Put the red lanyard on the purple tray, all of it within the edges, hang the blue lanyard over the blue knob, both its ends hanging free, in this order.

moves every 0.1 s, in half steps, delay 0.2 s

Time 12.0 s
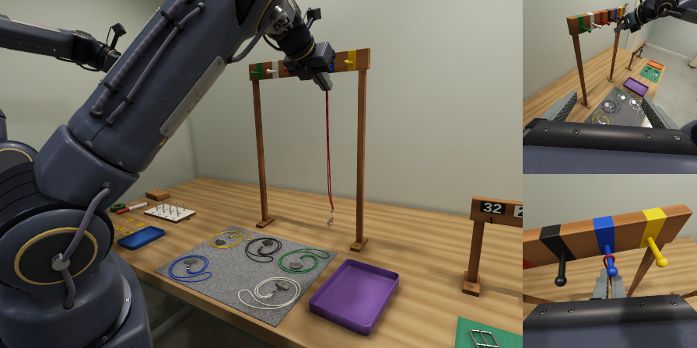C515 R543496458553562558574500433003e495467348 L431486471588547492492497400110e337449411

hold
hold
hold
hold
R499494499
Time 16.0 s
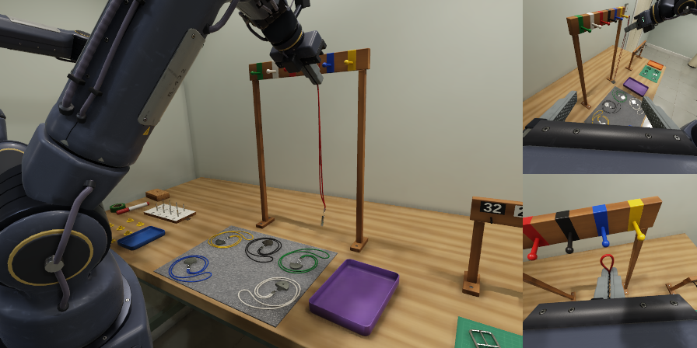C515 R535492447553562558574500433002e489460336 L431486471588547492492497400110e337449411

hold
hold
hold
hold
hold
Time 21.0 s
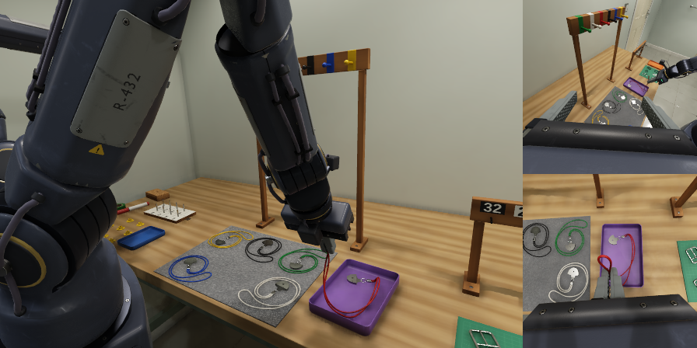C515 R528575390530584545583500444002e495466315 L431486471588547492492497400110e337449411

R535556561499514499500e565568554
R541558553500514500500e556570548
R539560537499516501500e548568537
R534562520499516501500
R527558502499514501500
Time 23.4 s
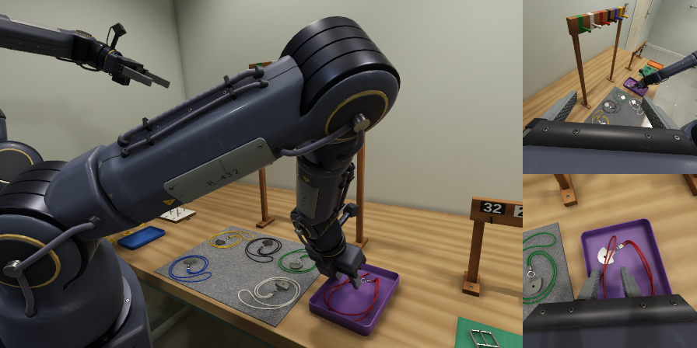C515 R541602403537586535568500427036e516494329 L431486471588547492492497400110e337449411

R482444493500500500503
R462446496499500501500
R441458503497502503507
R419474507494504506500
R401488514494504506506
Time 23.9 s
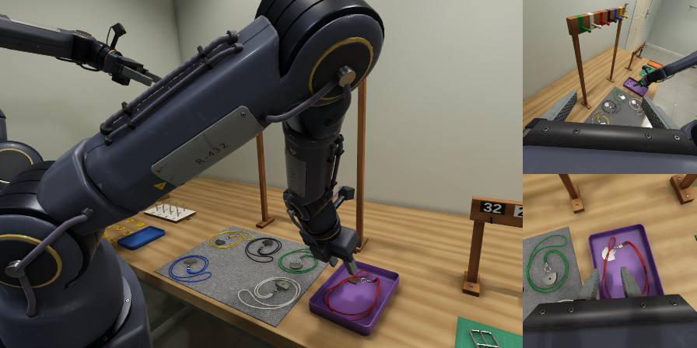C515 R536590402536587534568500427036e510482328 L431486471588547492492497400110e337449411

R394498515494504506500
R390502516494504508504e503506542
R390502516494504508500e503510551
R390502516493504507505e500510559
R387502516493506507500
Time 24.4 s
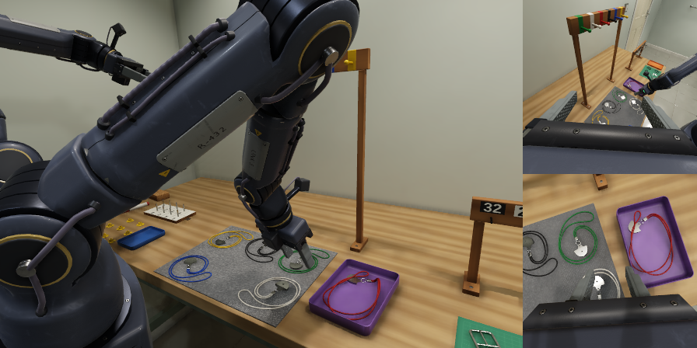C515 R509588406532590528565501424051e509481338 L431486471588547492492497400110e337449411

R387502516494506508505
R391502515496504507500
R390502516494504506504
R392502516493504507500
R390500516494504508505e471522585
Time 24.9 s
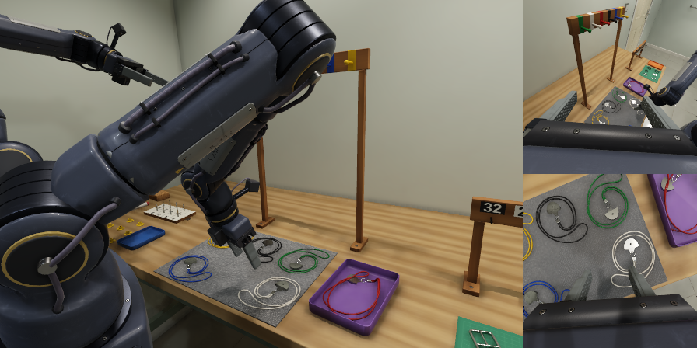C515 R482589410528593523562501422061e507484354 L431486471588547492492497400110e337449411

R390500516494504508500e464526586
R397502515496504507503e457522582
R405502512496504507500e454520573
R425500510496504504500e464516555
R450500507497502503500e473510535
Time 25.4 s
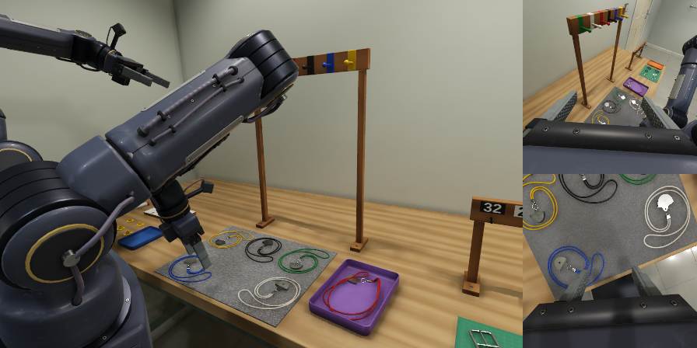C515 R451590416522596516559500419073e496490381 L431486471588547492492497400110e337449411

R472500503
R489498500
hold
R500500497
hold
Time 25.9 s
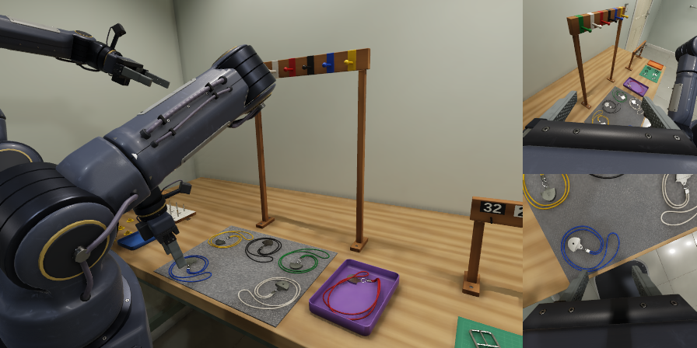C515 R442590417521597514557500418073e491491386 L431486471588547492492497400110e337449411

R501504499500500500481
R506512503
R510524507501500501472
R514534514
R515540516501500501500
R514540514
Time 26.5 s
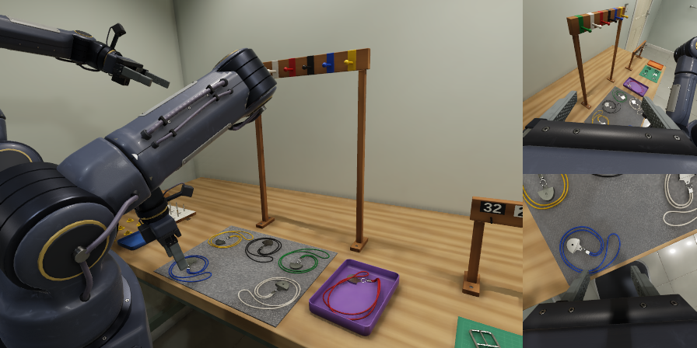C515 R443593418520597514557500418062e492493387 L431486471588547492492497400110e337449411

R513534510
R506528503
R501524499
R500516497
R501508499
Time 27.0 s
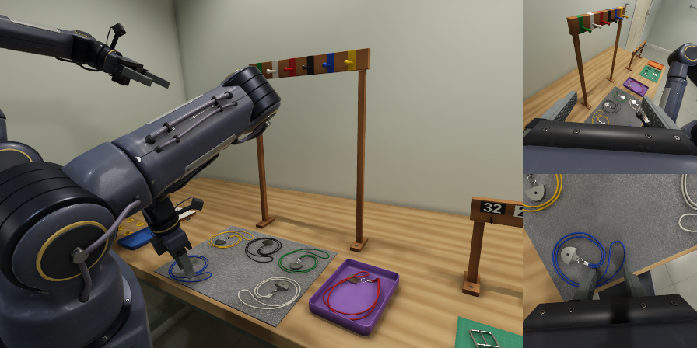C515 R446602422520597514557501418045e493500389 L431486471588547492492497400110e337449411

R499502499501500501500
hold
hold
hold
R501500499
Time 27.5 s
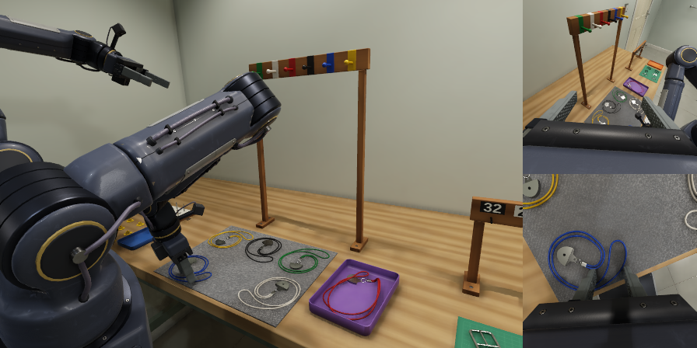C515 R446605422519597515557501418045e493502390 L431486471588547492492497400110e337449411

R501502499e503508500
R500506497e504514501
R500506497e500510503
R500506497
R499506499
R500498497
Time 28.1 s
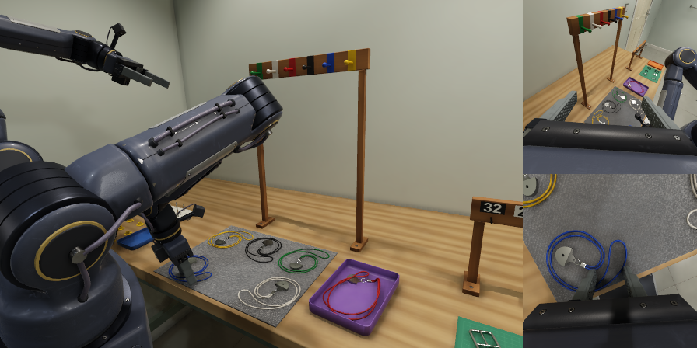C515 R446606422519597515557501418045e494503390 L431486471588547492492497400110e337449411

hold
hold
R499500499
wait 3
R499500499500500500496
hold
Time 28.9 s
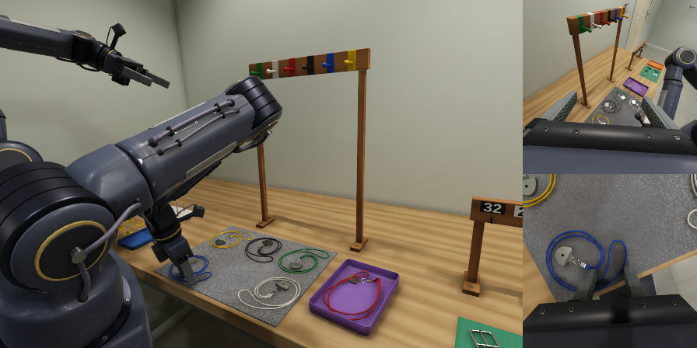C515 R446606422519597515557501418045e494503390 L431486471588547492492497400110e337449411

hold
R500500500501500499496
hold
R500500497501500501496
R500500497501500501500
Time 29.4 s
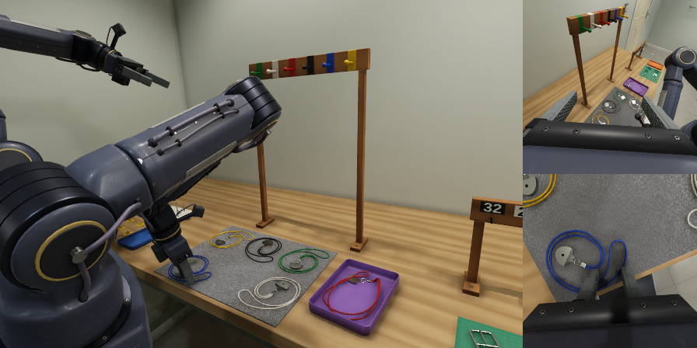C515 R446606422520597515557501418038e493503391 L431486471588547492492497400110e337449411

R500500497500500500496
hold
R500500500500500500496
hold
R500500500501500501496
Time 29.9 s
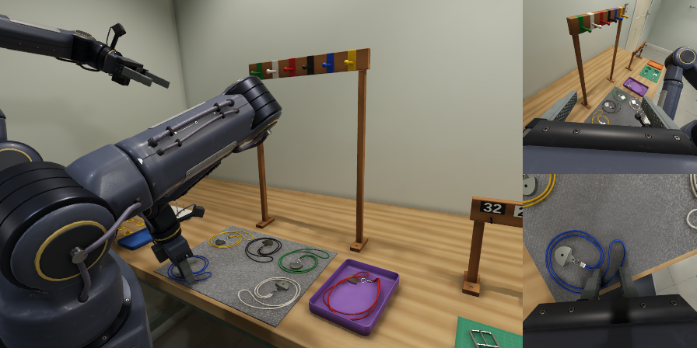C515 R446606421519597515557501418026e493503390 L431486471588547492492497400110e337449411

hold
R499500499501500499496
hold
R499500499500500500496
hold
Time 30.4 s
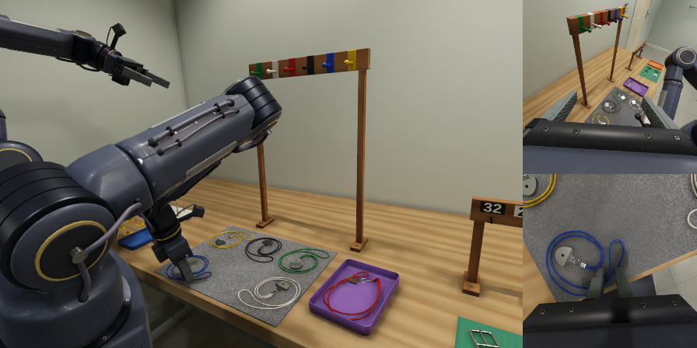C515 R446606422520597515557501418018e493503390 L431486471588547492492497400110e337449411

R499500499501500501496
hold
R500500497500500500497
hold
R500500500500500500497
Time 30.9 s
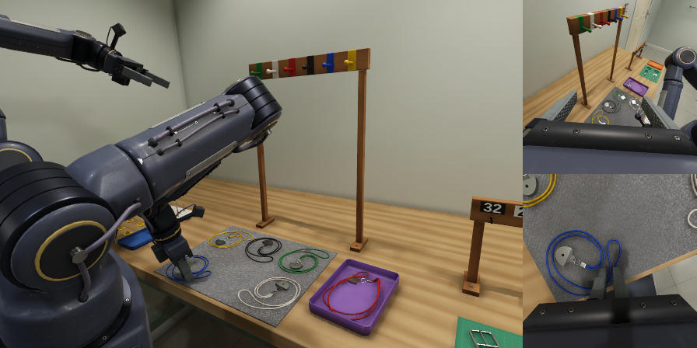C515 R446606422519597515557501418005e493503390 L431486471588547492492497400110e337449411

hold
hold
R500500497
hold
R500500497500500500505
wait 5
R500494497
R500484497
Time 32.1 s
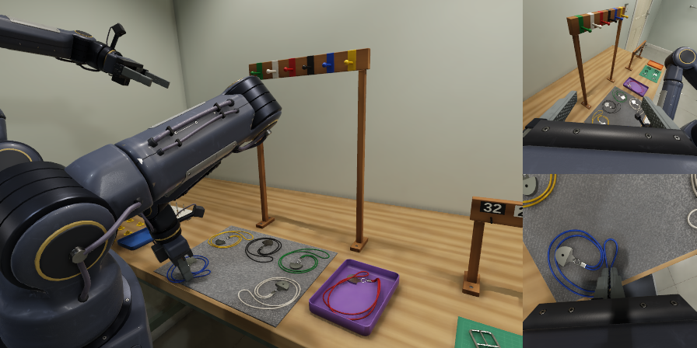C515 R446606422519597515557501418002e493503390 L431486471588547492492497400110e337449411

R500466500
R501450501501498499505
R503432503503496497500
R504416507504492496500e500444466
R506404511504490493500e500440460
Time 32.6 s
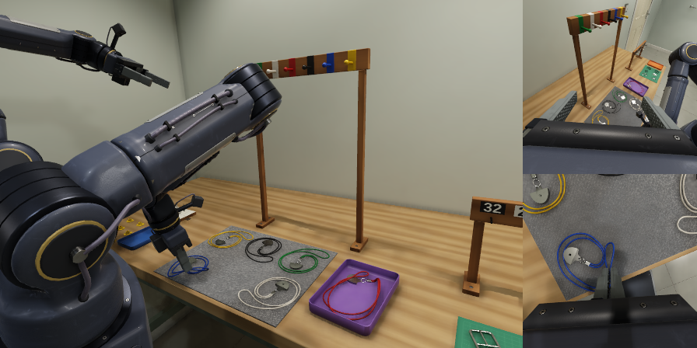C515 R446596422520597516559501419002e493495386 L431486471588547492492497400110e337449411

R507398513504488493500
R507394516506486492500
R508394517506484492500
R508392517506484492500e495448449
R510392516507486493500e497456449
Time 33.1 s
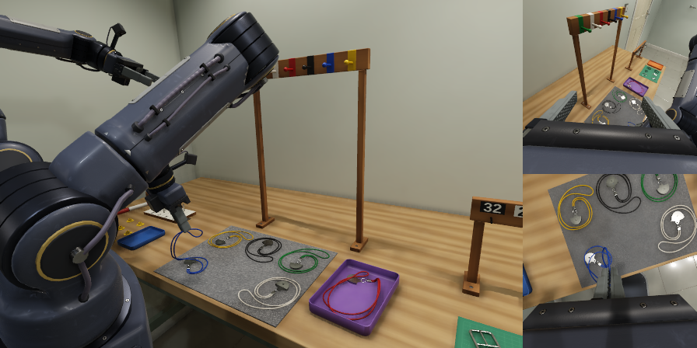C515 R448572426523595523567501426002e493481377 L431486471588547492492497400110e337449411

R510394516507486493500e495460449
R510394516507486493500e492464452
R508392517509484492500e492466452
R508392517509484492500e492470455
R508394517509486494500e492476460
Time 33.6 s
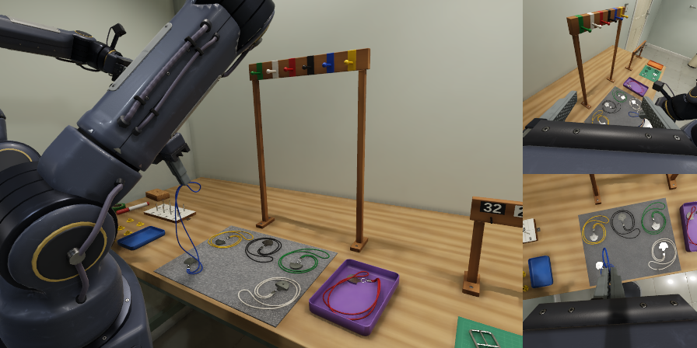C515 R450540431526591533578501437002e491467360 L431486471588547492492497400110e337449411

R511392517509486494500e493478462
R520400514509486494500e496484462
R532414510509486494500e503490460
R552428505507488496500
R568444500507488496500
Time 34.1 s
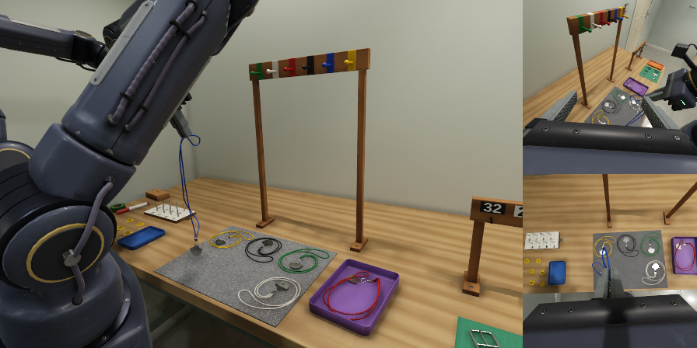C515 R454516435526587542585501447002e489463352 L431486471588547492492497400110e337449411

R581454499507488496500
R588458498507490496500
R591460498506490497500
R589462496506490497500e524520459
R586462496508490497500e526522466
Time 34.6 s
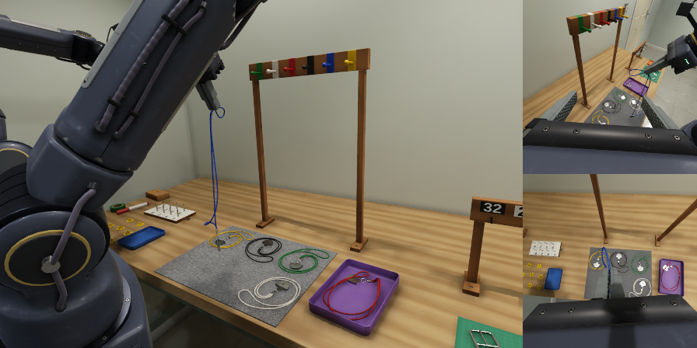C515 R477501436523583550590501457002e494464336 L431486471588547492492497400110e337449411

R588462498508490497500
R589460496506490497500
R589462496506490497500
R588462498507490496500
R588460498507490496500
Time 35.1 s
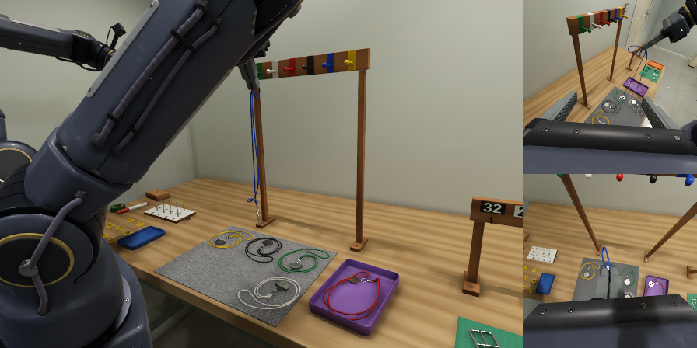C515 R498492435520580557594501465002e500468329 L431486471588547492492497400110e337449411

R588460498507492496500
R586462496506492497500
R576466498506492497500
R565470497506492497500
R545478497504494499500
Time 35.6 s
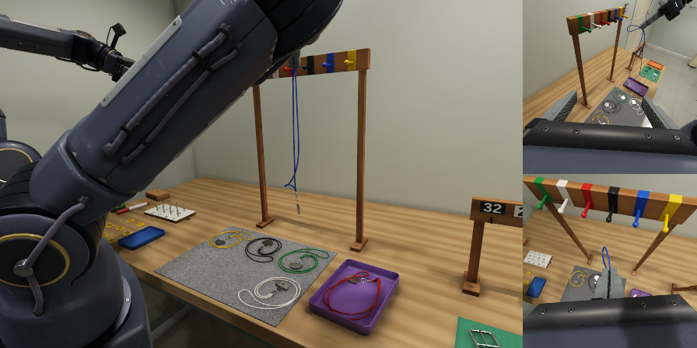C515 R524481435516576563597501475002e505475330 L431486471588547492492497400110e337449411

R527486499
R510492499501498499500
hold
hold
hold
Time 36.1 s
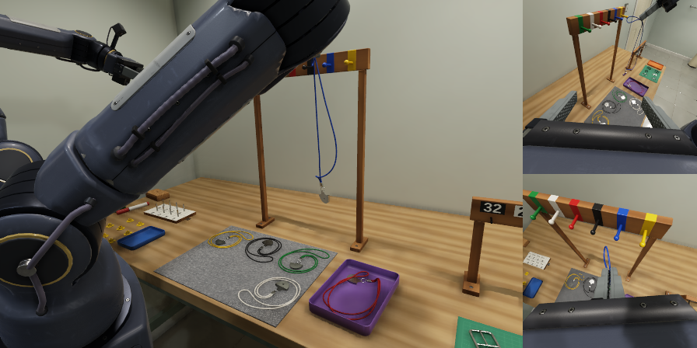C515 R531478435515574565598500478002e506477332 L431486471588547492492497400110e337449411

hold
hold
hold
hold
hold
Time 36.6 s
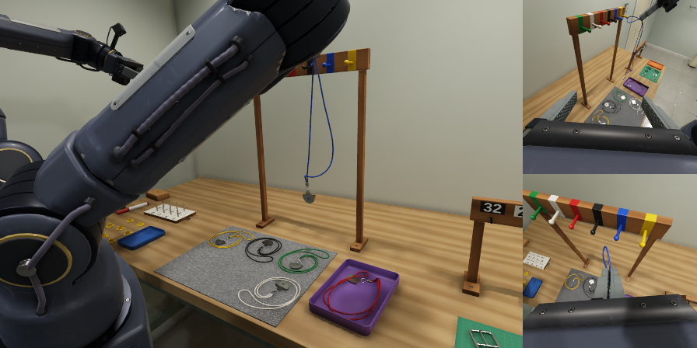C515 R531478435515574565597500478002e506477332 L431486471588547492492497400110e337449411

hold
hold
hold
hold
hold
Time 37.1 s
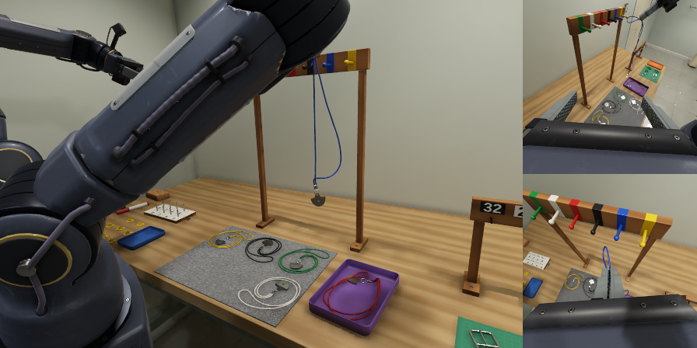C515 R531478435515574565597500478002e506477332 L431486471588547492492497400110e337449411

hold
hold
hold
hold
hold
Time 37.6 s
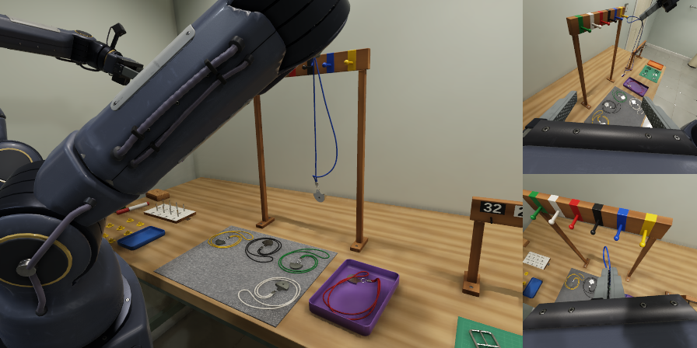C515 R531478435515574565597500478002e506477332 L431486471588547492492497400110e337449411

hold
hold
hold
hold
hold
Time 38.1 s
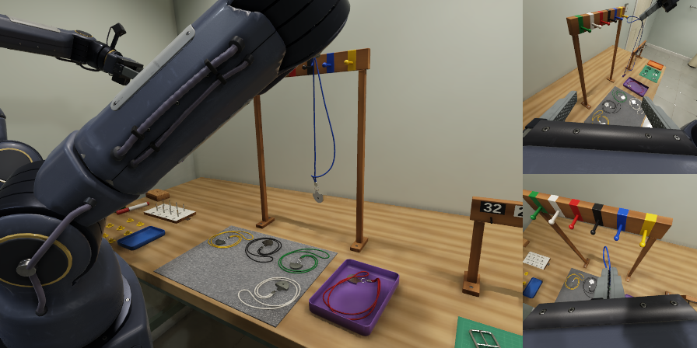C515 R531478435515574565597500478002e506477332 L431486471588547492492497400110e337449411

hold
hold
hold
hold
hold
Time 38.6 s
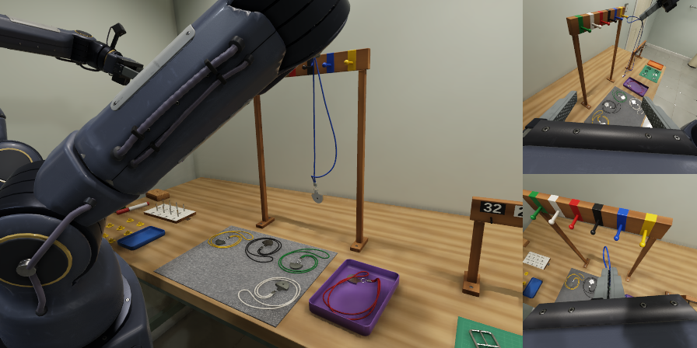C515 R531478435515574565597500478002e506477332 L431486471588547492492497400110e337449411

hold
hold
hold
R504500507500496500500
R510500518500492500500
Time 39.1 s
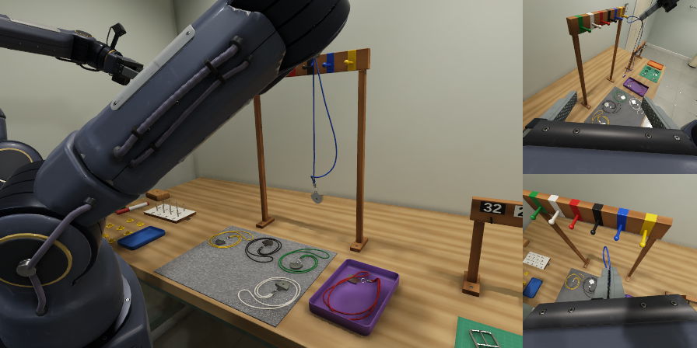C515 R531478435515574565597500478002e506477332 L431486471588547492492497400110e337449411

R515500530500488500500
R520500534501488499500
R521502530
R520500523
R520502511
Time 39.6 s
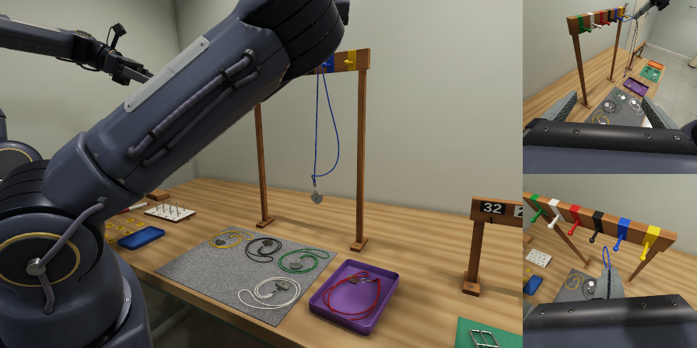C515 R535479442509574566599500486002e507479340 L431486471588547492492497400110e337449411

R521506502
R523510497500500500500
R523510497
R521510499
R518514499
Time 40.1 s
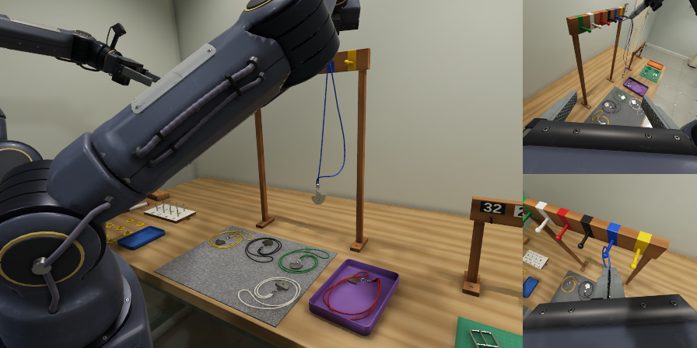C515 R541481444509574567599500486002e508481346 L431486471588547492492497400110e337449411

R513520499
R507524501501502499500
R500524508507508499500
R493524516513516496500
R487522521518522496500
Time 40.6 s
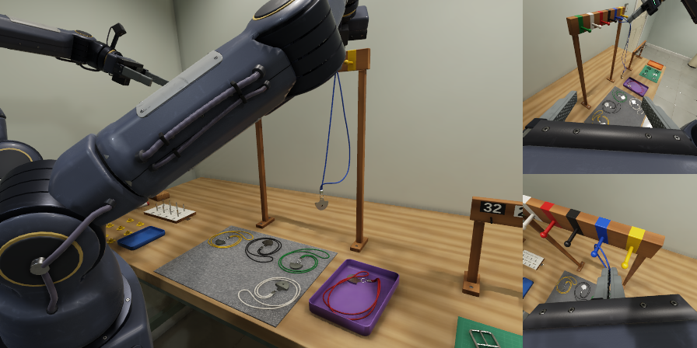C515 R545486445511574567599500485002e509483345 L431486471588547492492497400110e337449411

R484518521518522496500
R486516517516518496500
R490512513511514497500
R494506506507508499500
hold
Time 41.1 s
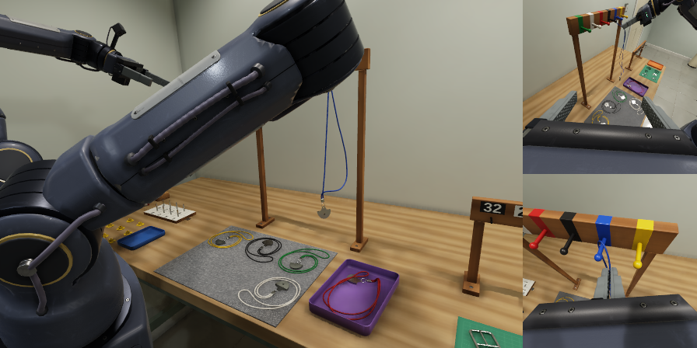C515 R542492450526562574594500466002e511484336 L431486471588547492492497400110e337449411

hold
hold
hold
hold
hold
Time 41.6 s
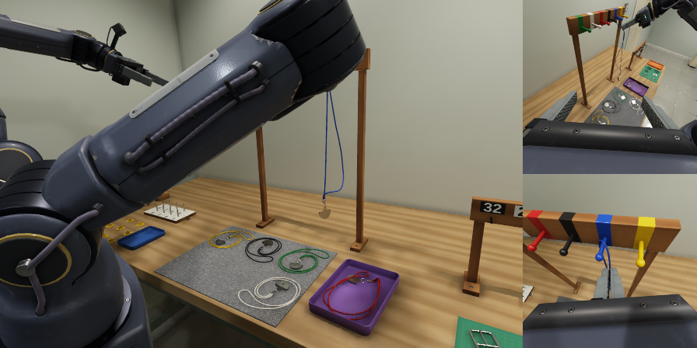C515 R542492451528561574594500465002e511484335 L431486471588547492492497400110e337449411

hold
hold
hold
hold
R499498499500500500526
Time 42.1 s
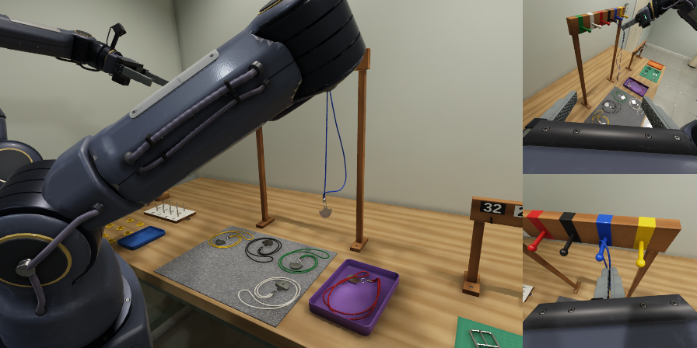C515 R542492451528561574594500465002e511484335 L431486471588547492492497400110e337449411

Re504508504
hold
hold
hold
hold
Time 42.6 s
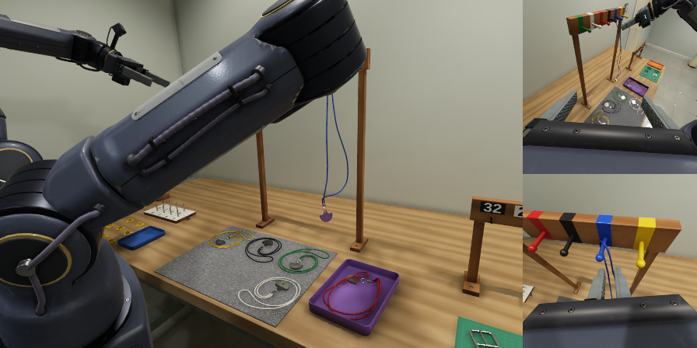C515 R542492451527561574594500465028e512485336 L431486471588547492492497400110e337449411

hold
R494498494
R492498489
R483498477
R473496465
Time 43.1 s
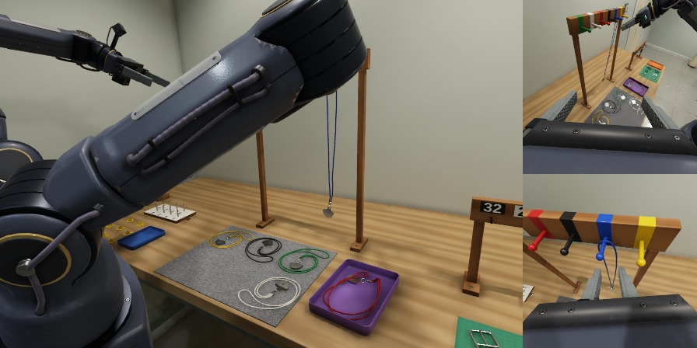C515 R541492450528562574594500465028e512485335 L431486471588547492492497400110e337449411

R465490450
R458486438
R454484433
R452482432
R461484446
